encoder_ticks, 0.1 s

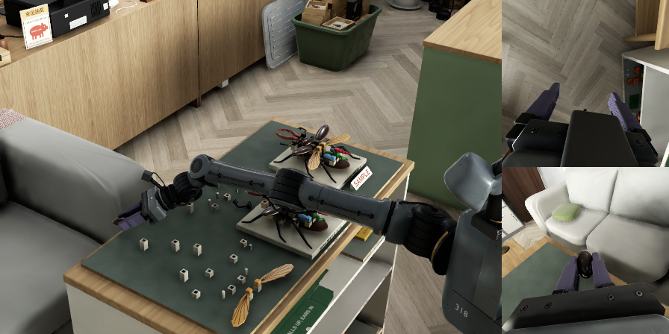R joints 102 51 125 34 46 -17 17, 529 -899 899, 79 -37 -49, -41 -91 4, 27. L joints 22 -10 -37 90 13 -114 26, 462 -37 707, 0 0 -100, 0 -100 0, 94. Torso joints 251. Base. Camera 1135 634 2110, -47 -70 -54, -84 55 2
3207,2630,3466,2437,2576,1852,2239,27,2301,1930,1629,3072,2197,746,2341,94,251,0,0,2048

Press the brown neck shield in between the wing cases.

3206,2631,3468,2436,2575,1851,2239,0,2302,1930,1629,3071,2197,746,2341,94,251,0,0,2048
